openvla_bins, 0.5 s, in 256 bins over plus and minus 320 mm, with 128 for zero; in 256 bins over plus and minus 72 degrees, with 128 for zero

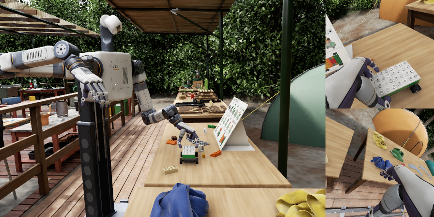R -251 -17 917, 4 99 15, 87 4 -48, 96, tips 15 -12 123, 21 106 124, 4 106 125, -13 107 122, -28 104 102. L 139 204 1326, -1 98 -21, -99 2 14, 47, tips 17 -4 119, 15 -88 121, 6 -44 63, -10 -43 57, -22 -42 52. Base. Camera 468, -4 -99 -15

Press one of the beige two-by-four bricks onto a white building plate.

128 128 128 128 128 128 255 128 128 128 128 128 128 128 128 128 128 128 128 128 128 128 131 118 167 133 114 126 192 128 132 128 128 124 128 128 128 131 128 129 131 128 128 130 128 128 128
